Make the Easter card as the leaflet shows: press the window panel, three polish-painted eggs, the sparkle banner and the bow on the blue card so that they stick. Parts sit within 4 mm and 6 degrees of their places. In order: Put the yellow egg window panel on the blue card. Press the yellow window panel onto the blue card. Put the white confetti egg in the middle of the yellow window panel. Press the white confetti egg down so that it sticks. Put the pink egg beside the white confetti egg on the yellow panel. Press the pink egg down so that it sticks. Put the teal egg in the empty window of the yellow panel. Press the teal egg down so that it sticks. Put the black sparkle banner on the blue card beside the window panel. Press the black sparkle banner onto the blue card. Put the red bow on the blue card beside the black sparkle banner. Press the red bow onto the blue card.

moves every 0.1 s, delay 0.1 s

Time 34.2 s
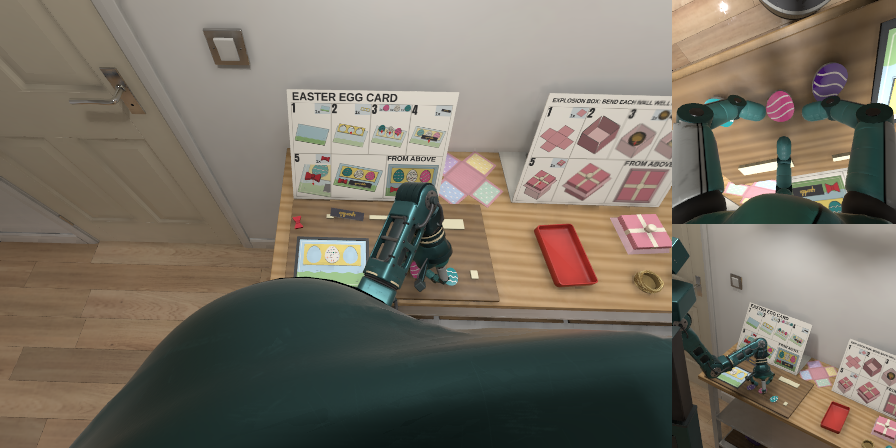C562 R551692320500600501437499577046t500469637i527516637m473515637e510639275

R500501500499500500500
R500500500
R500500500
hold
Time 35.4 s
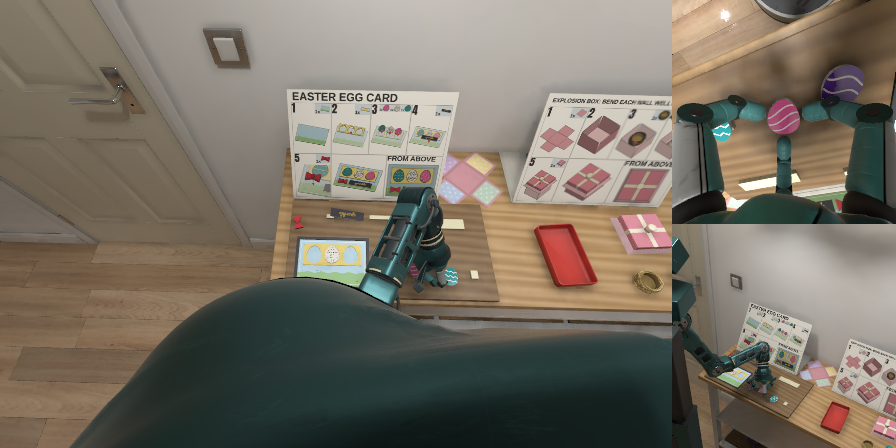C562 R551698320501600500438500578046t500469637i527516637m473515637e510639275

Rt500510500i490494500m510494500
Rt500508500
Ri495497500m505497500
Rt500500498i497498497m502499498
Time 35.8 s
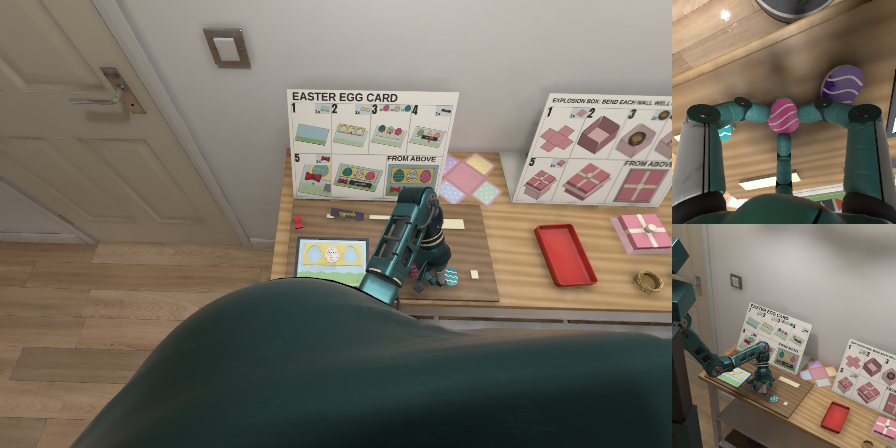C562 R551697320501600500438500578034t500474638i522513638m479512638e510639275

Rt500502497i495497496m504498496
hold
Ri496497497
Rm504498498
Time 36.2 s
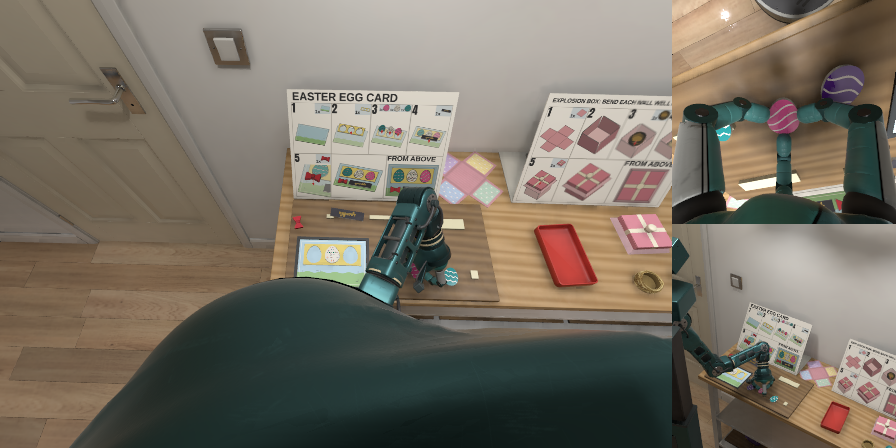C562 R551697320501600500438500578034t500474637i522513637m479512636e510639275

hold
hold
R500493500500502500500
R500487500502504500500
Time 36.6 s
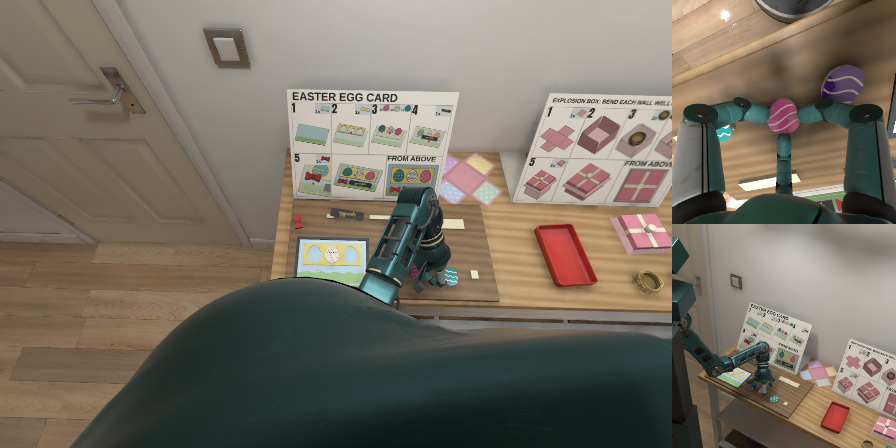C562 R551696320501600500439500579035t500474637i522513637m479512636e510639275

R500487500508506498500
R498490499513508495500
R497491498515509494500
R496492499515509494500
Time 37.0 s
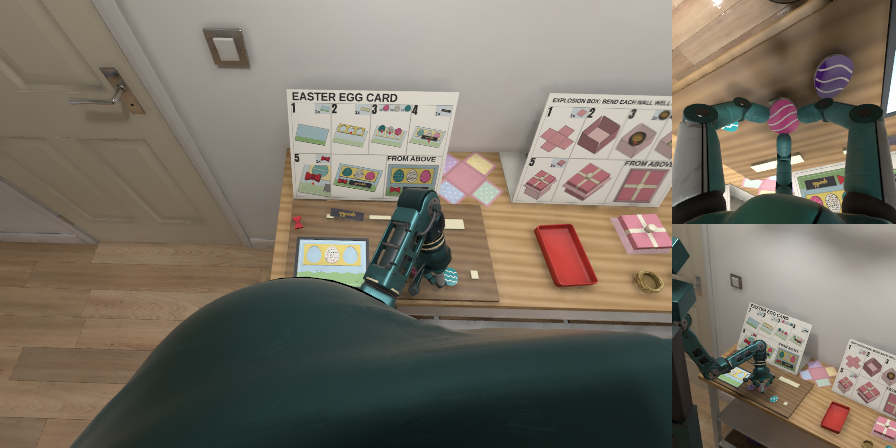C562 R551691320507598516448490585035t500474637i522513637m479512636e507642268

R496493499515510495500
R495494500515511497500
R493494500515513499500
R492494501514514500500
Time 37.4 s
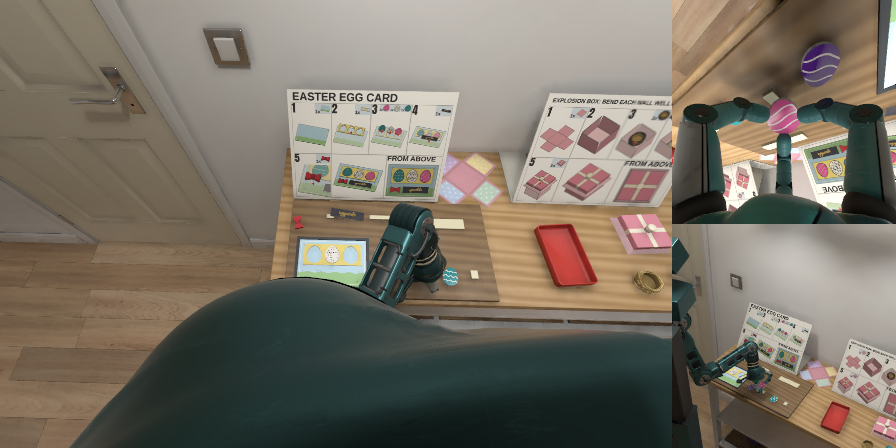C562 R549688321517592536462473588034t500474637i522513637m479512636e502644258

R491495501513513501500
R490496501513513502500
R489497501512514504500
R489498502512515505500
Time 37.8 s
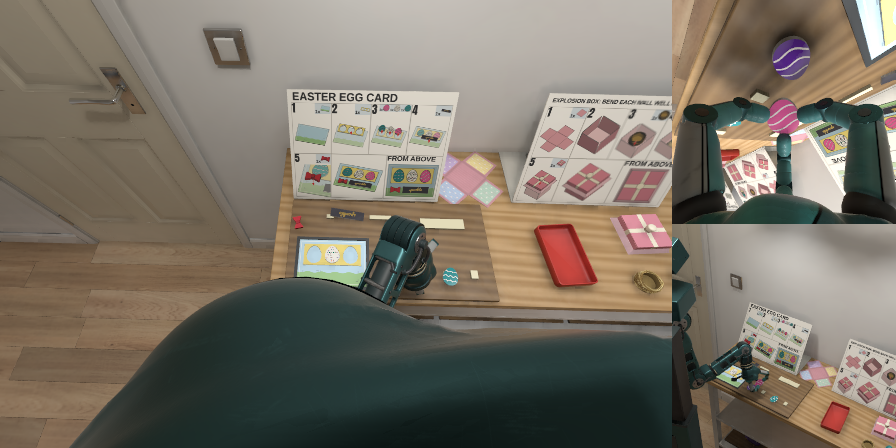C562 R545686322524584548482455587034t500474637i522513637m479512636e499646252

R489498502511515506500
R489498502510515507500
R489499502509514508500
R489500502509514509500
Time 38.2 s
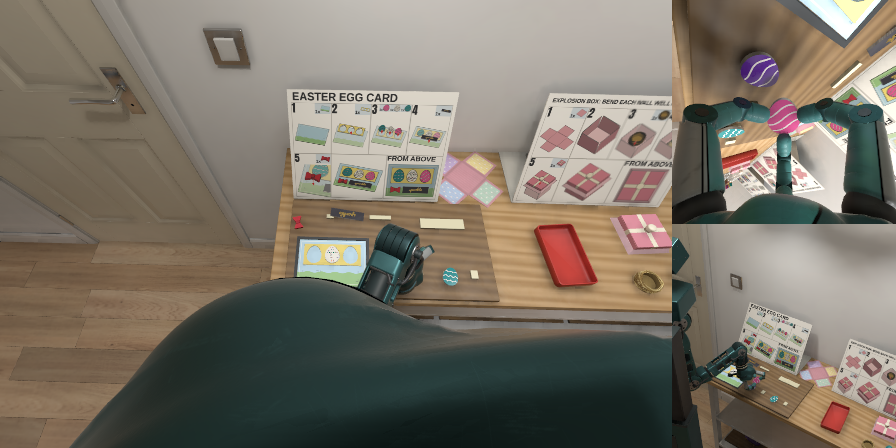C562 R540685323527579555503442582034t500474637i522513637m479512636e497646249

R489500503508515509500
R488500502507515510500
R488500502506515511500
R489500502506515511500
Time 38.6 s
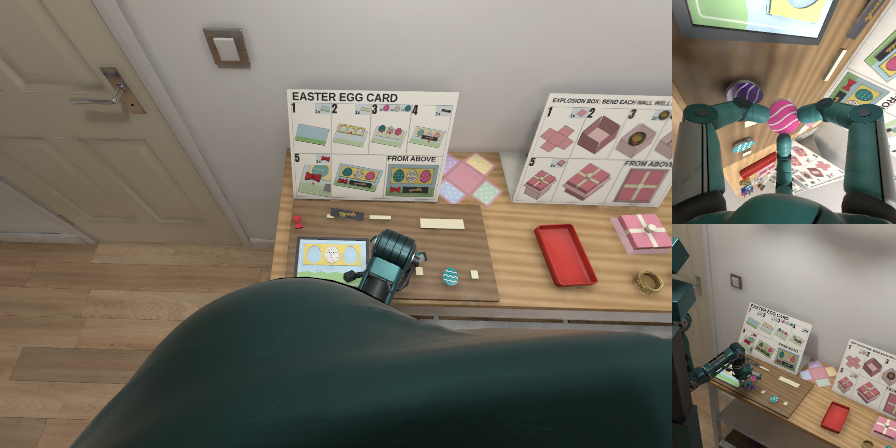C562 R535685324529577557533436569034t500474637i522513637m479512636e496646246

R488500503505515511500
R488500503504515511500
R489500503503514511500
R489500503502514512500
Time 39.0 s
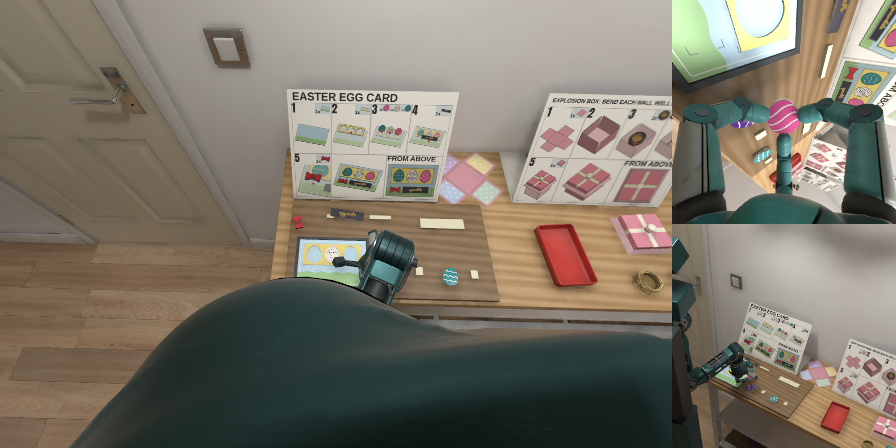C562 R530685325529578555558440555034t500474637i522513637m479512636e495646245

R489499503501515512500
R489499503501515512500
R489500503500515512500
R489500503499515512500
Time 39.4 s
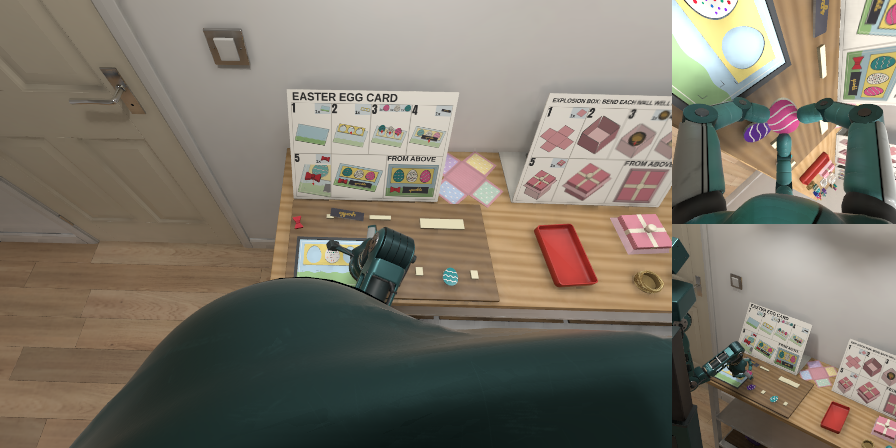C562 R525685326528582550576450540034t500474637i522513637m479512636e496646246

R489500503497514512500i496496497m503497498
R490500503496514512500
R490500503496514512500i496496497
R490500503495514512500i496496498m503497499
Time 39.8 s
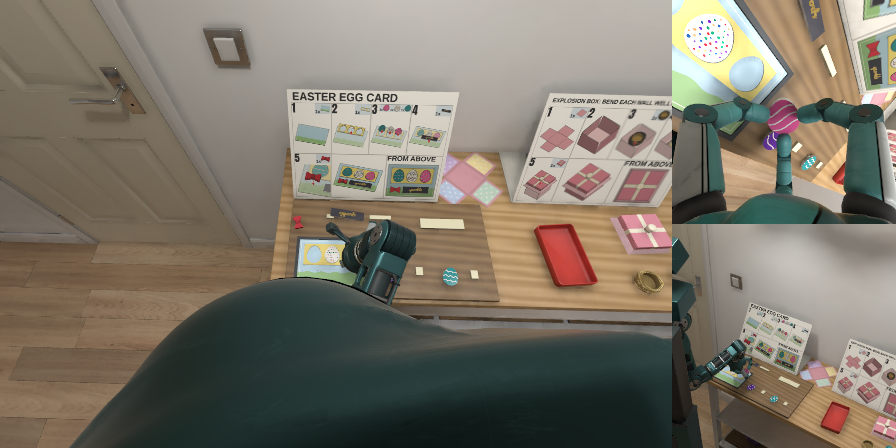C562 R520685327522589541591466523034t500473637i522513637m479512636e497646249

R490501503493514512500i496496498m503497499
R490501503492514511500i496496498m503497499
R491502503491513510500i496496497m503497498
R491502504490513510500i496496497m503497498
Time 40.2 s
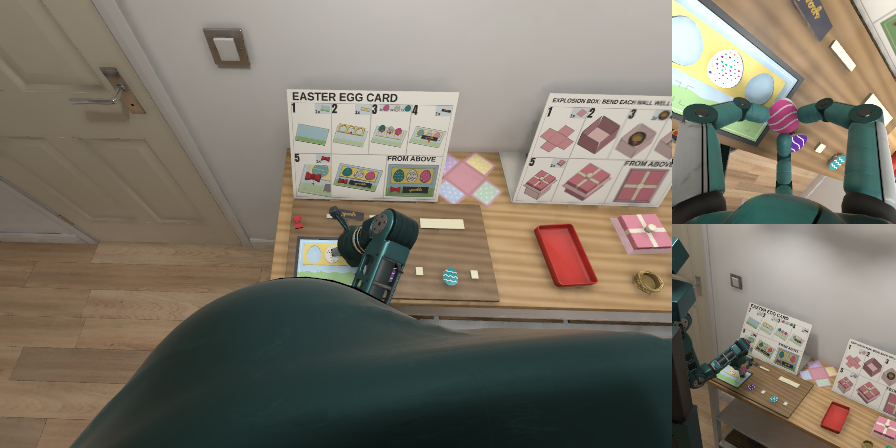C562 R516686328514595527599484505034t500474637i522513637m479512637e499645254

R492502504489512509500i496496497m503497498
R492503503488512509500i496496497m503497498
R492505503489512508500i496496497m503497498
R492506503490513506500i496496497m503497498
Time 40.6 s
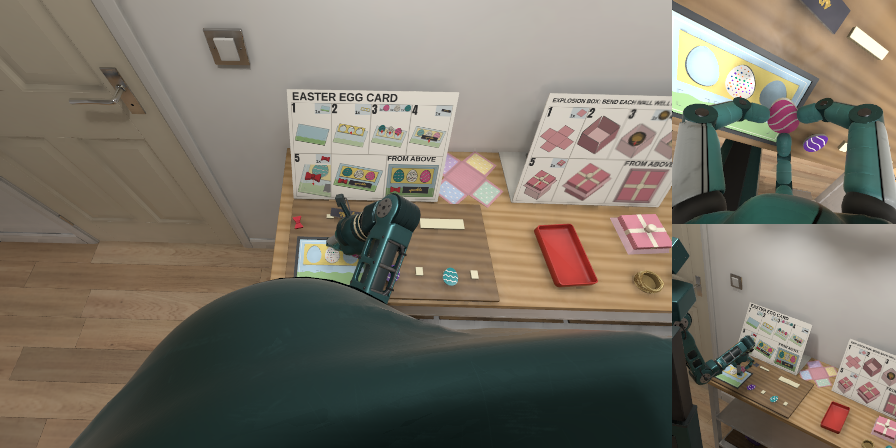C562 R511688329503600506599498486034t500473637i522513637m479512637e503643263

R492508502494515503500i496496497m503497498
R494511501498518501500i496496497m503497498
R496512500500519500500i496496497m503497498
R498512500501518500500i496496497m503497498
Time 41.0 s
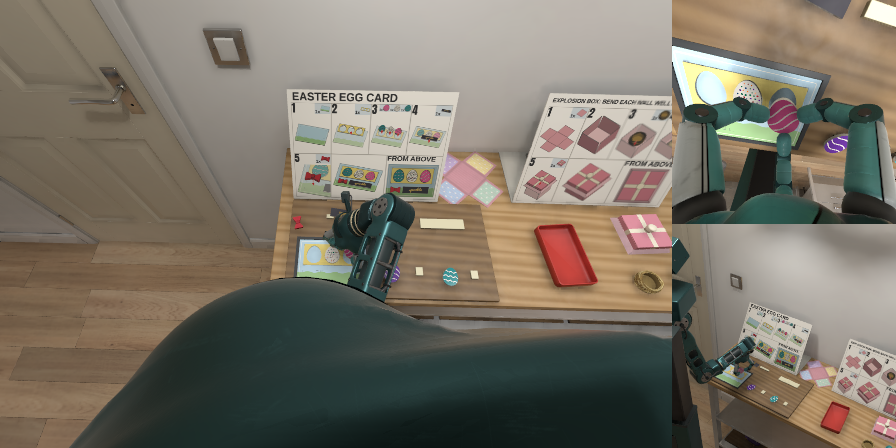C562 R509692329500600499592500461034t500473637i522513637m479512637e502644262

R499512500501514500500i496496497m503497498
R500511500501509500500i496496498m503497498
R500507500i496496498m503497498
Ri496496498m503497498
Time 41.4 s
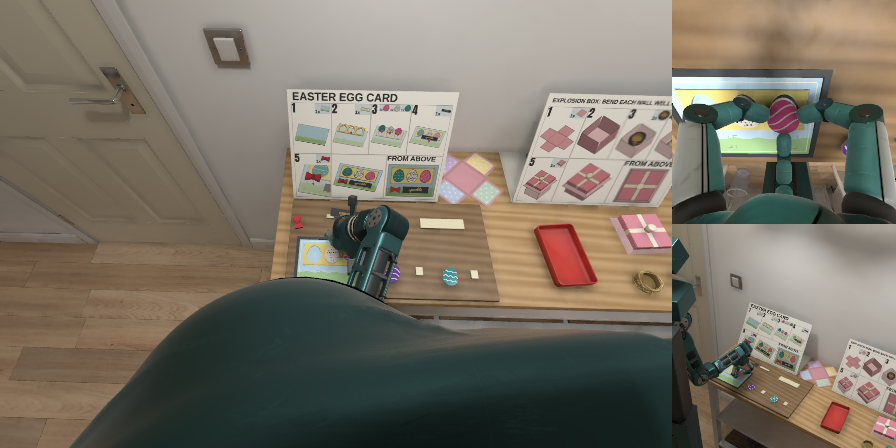C562 R508697329500600500585500448034t500473637i522513637m479512637e500645259

Ri496496497m503497498
Ri496496497m503497498
Ri496496497m503497498
R500502499i497496498m503497498
R501504499i497496498m503497498
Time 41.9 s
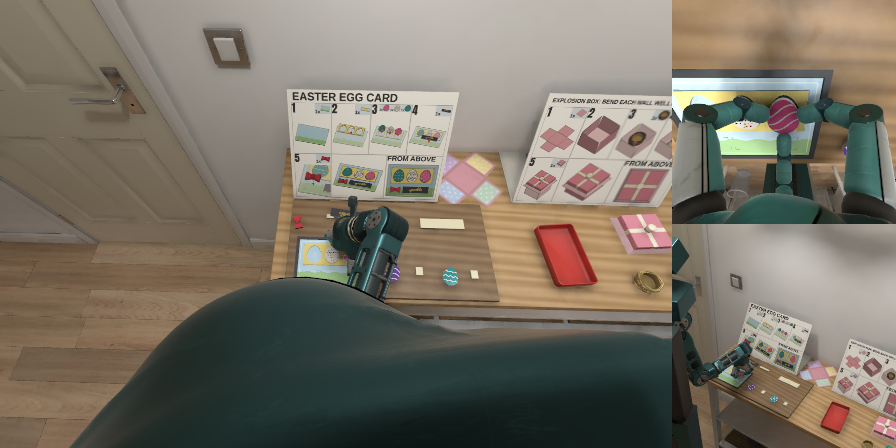C562 R508697329500600500585500448034t500473637i522513637m479512637e500645258

R501505499i497496498m503497498
R500504500i497496498m503497498
Ri497496498m503497498
R500502500i497496498m503497498
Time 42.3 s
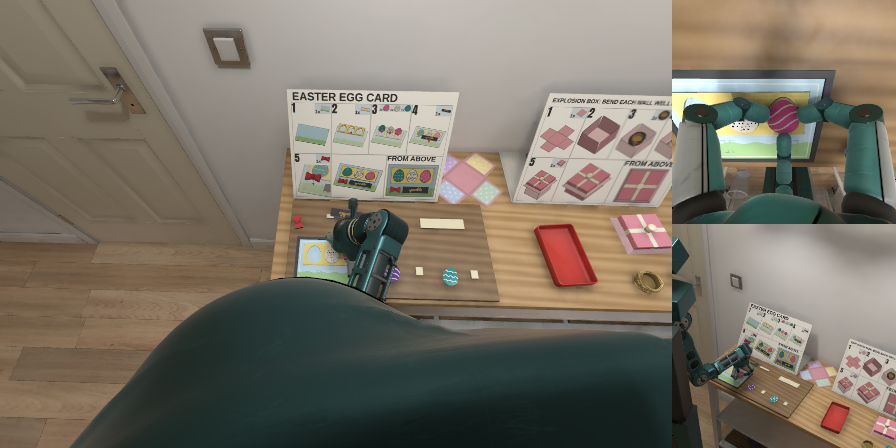C562 R508699329500600500585500448034t500473637i522513637m479512637e500645258

Ri497496498m503497498
Ri497496498m503497498
Ri497496498m503497498
Ri497496498m503497498
Rt500502499i497497498m502498498
R500499500t500501500i499499500m501499500
Rt500499500i501500500m499500500
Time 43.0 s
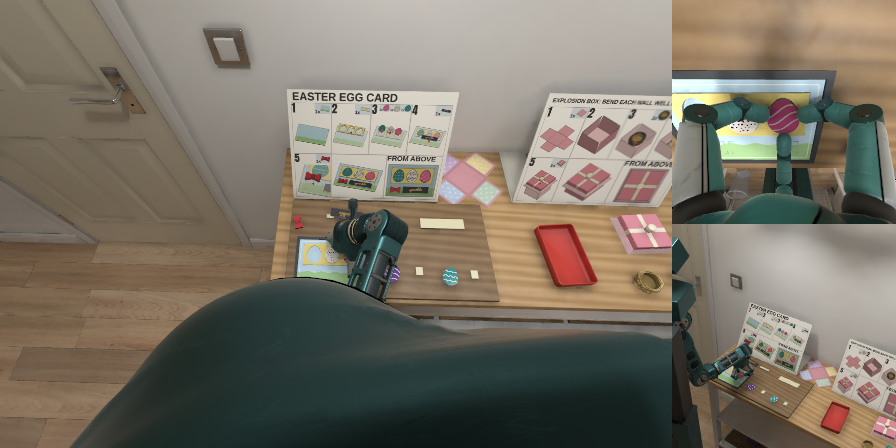C562 R509699329500600500585500448034t500473637i522513637m479512637e500645258

R500497500t500498500i501501500m499501500
R500496500t500502499i498499499m502499499
R500497500t500504498i495497497m505497497
R499498501i495497498m505497498
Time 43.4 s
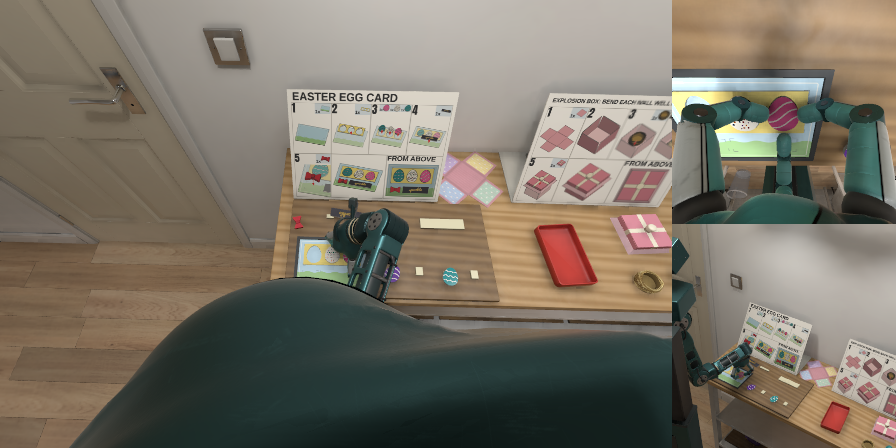C562 R509698329500600500585500448032t500475636i521512636m480512636e500645258

Rt500504500i497498500m503498500
R500499501t500503501i497498501m503498501
Rt500503501
R500500501t500503501i498499501m502499501
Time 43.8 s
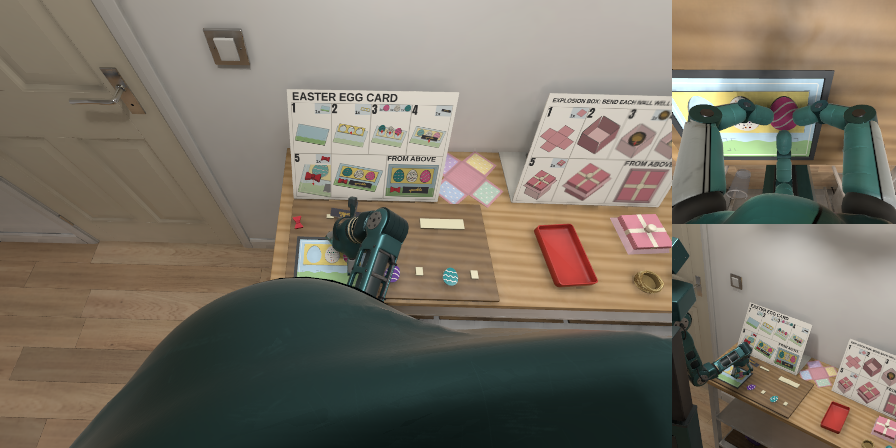C562 R508697329500600500585500448023t500479636i516509636m484509636e500645258

R500501501t500499500i500500501m500500501
Rt500502499i497498499m503498499
R500502500t500502500i499500500m501500500
R500503500t500502500i498499499m502499499
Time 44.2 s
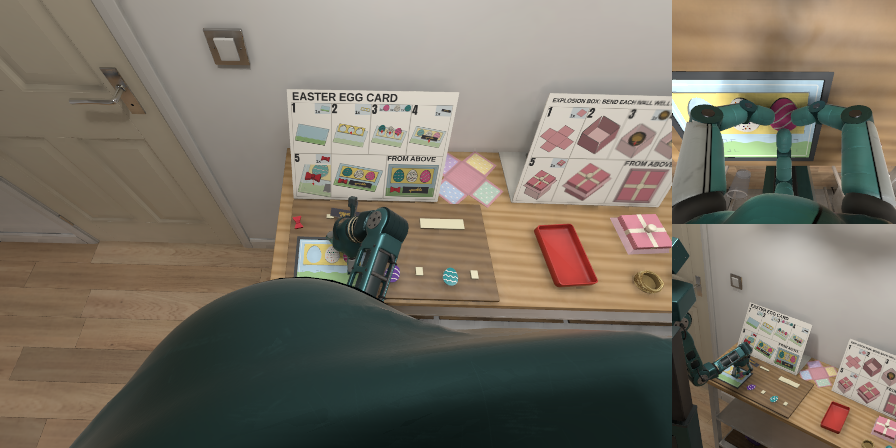C562 R508698330500600500585500448020t500480636i515509636m485508636e500645258

R500505500t500502499i497498498m503498498
R500506499t500501500i501500500m499501500
R500504499
R500503499499500499500t500500502i502501502m497502502
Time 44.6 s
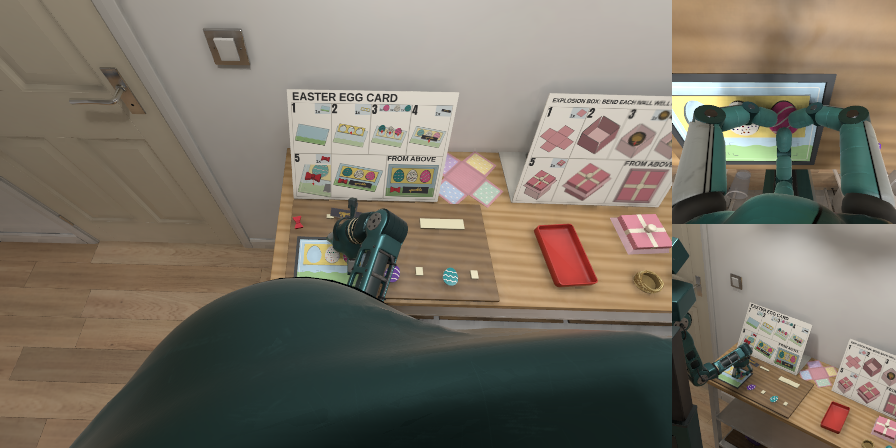C562 R508699330500600501585501448015t500483635i513508635m487508635e500645259

Rt500500502i502501502
Ri503501502
R500504499t500500502i503502502m497501502
Ri503502503m497502503
Rt500499503
hold
R501503499t500495503i505503503m495503503
R501495499t500487503i511507502m489506502
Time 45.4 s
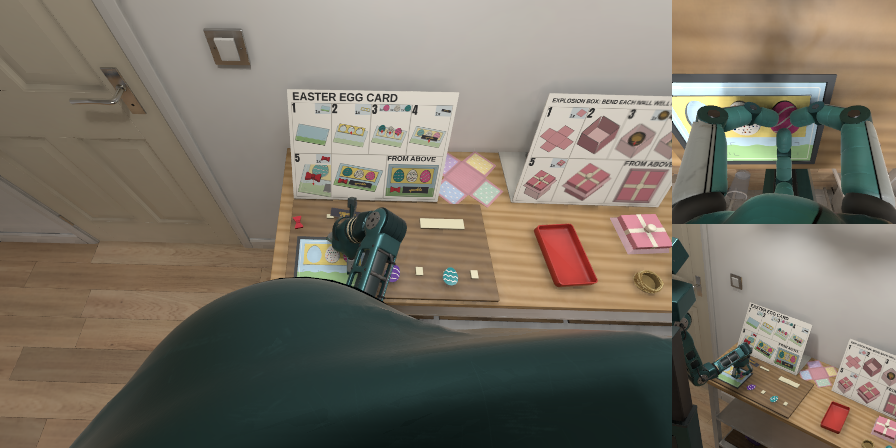C562 R508699330501600500585500448017t500484636i515508636m485509636e500645259

R504486498t500480502i517510501m483510501
R517479496t500486499i511507499m489506499
R531477492t500496498i504502499m496502499
R542485489500499501500t500502498i499499499m501499499
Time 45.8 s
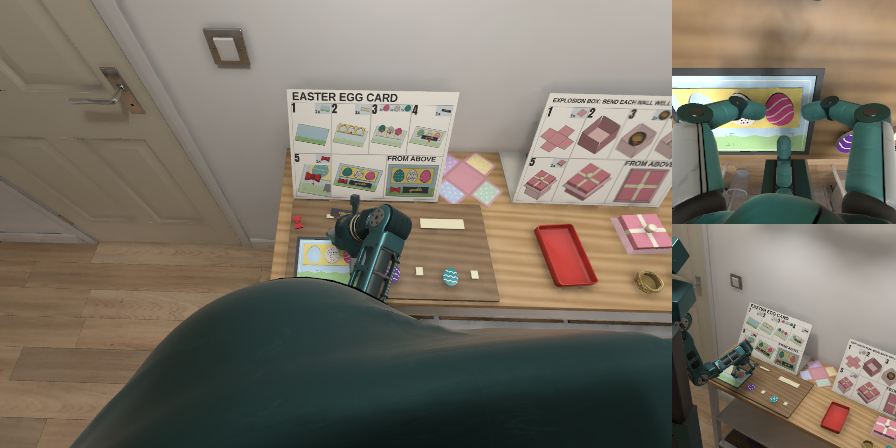C562 R514692328501600500585499448051t500466638i529517637m471517637e503644259

R548494488t500503499
R551498488499499500500
R550500488499498499500
R550500487
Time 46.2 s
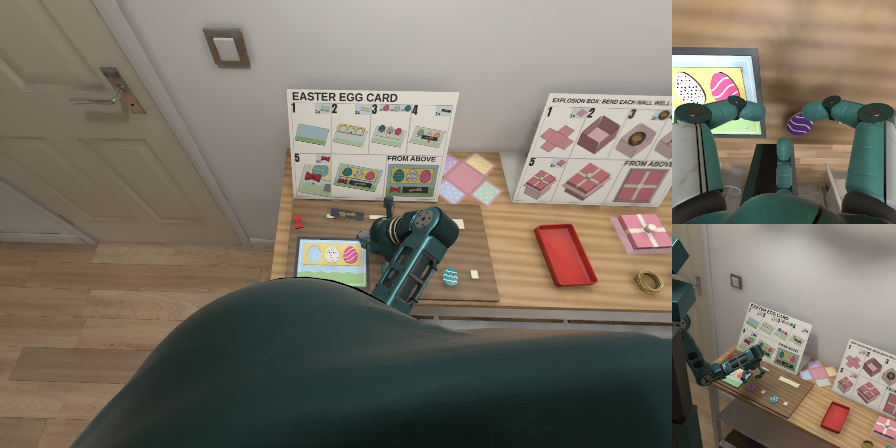C562 R534689323500600500586500449046t500469636i527516637m473516637e511642263

R550500487500499499500
R550500487502500497500
R549500488502500495500
R545501489500499498500
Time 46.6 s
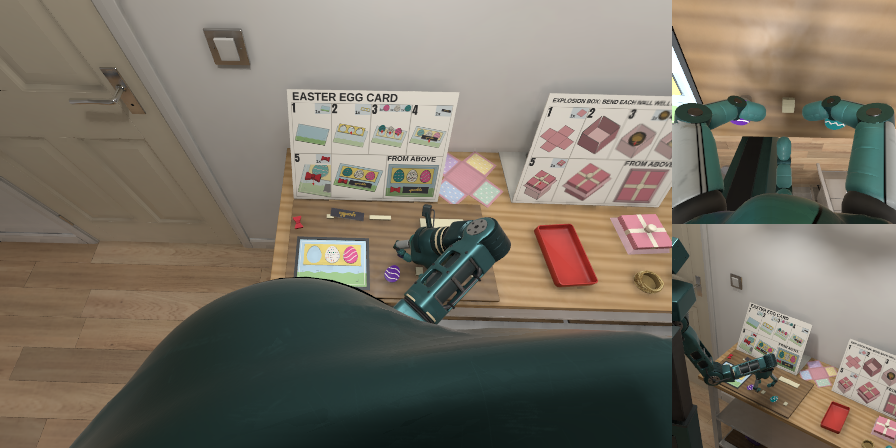C562 R556689318502600502587499450046t500469636i527516637m473516637e521639265

R539503491497498502500
R527507494497498503500
R515510497
R505507498
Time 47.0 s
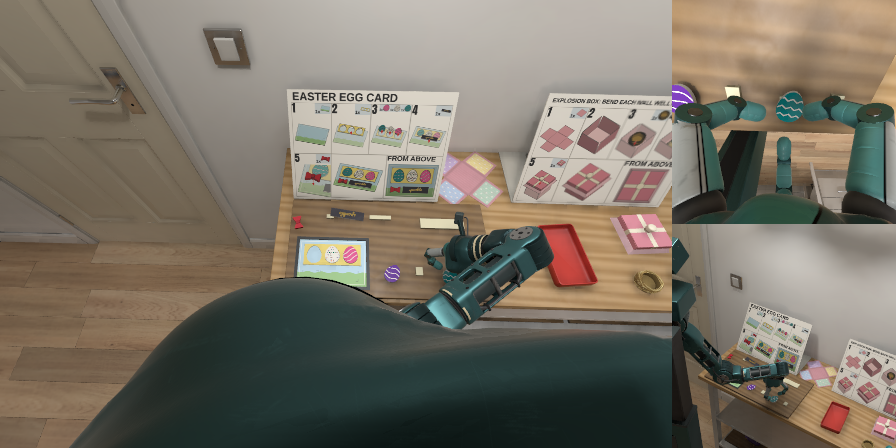C562 R571692314500600500588500453046t500469636i527516637m473516637e532633269

hold
hold
hold
R501505501
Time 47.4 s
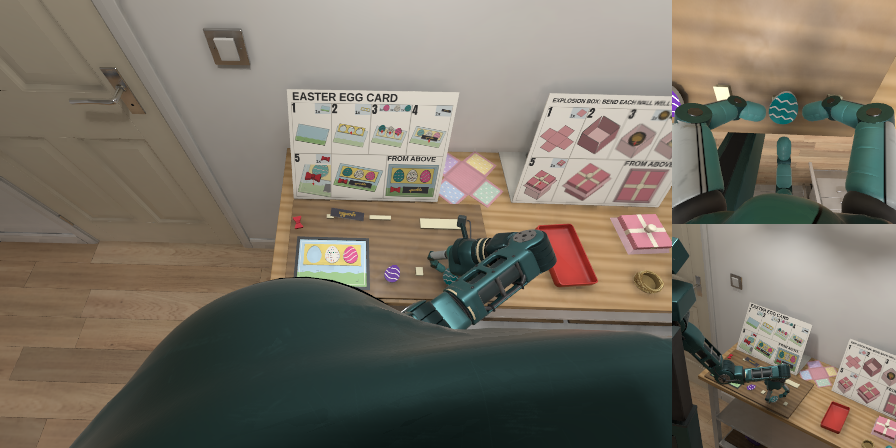C562 R572693314500600500588500452046t500469636i527516637m473516637e532633269

R501511501501500500500
R500512500
R500509500
R500505500
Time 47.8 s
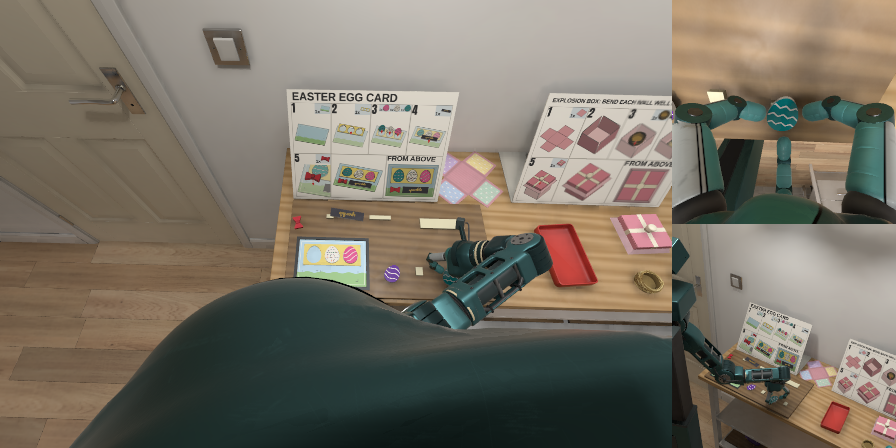C562 R571697314500600500588500452046t500469636i527516637m473516637e532633269

hold
hold
Ri497498500m503499500
Rt500506500i493496500m507496500
Rt500510500i490494500m510494500
